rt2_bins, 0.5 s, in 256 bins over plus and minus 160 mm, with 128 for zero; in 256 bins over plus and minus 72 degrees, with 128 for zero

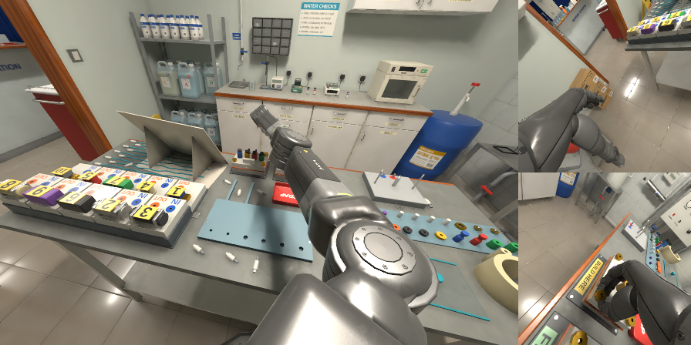R 451 -672 75, -1 0 -100, -80 -61 0, 12, tips 10 34 123, 24 61 125, 6 59 125, -10 42 56, -22 42 51. L 260 523 386, 0 0 -100, -100 0 0, 96, tips 15 12 123, 21 -106 124, 4 -106 125, -13 -107 122, -28 -104 102. Base. Head -48 38. Camera 69 -64 539, 50 -59 -63, -74 -67 3

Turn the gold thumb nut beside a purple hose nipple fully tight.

0 128 127 127 128 128 129 200 123 117 130 129 137 130 128 136 130 128 127 129 128 128 128 128 128 128 128 128 128 0 128 128 128 128 128 128 128 128 128 128 128 128 128 128 128 128 128 128 128 128
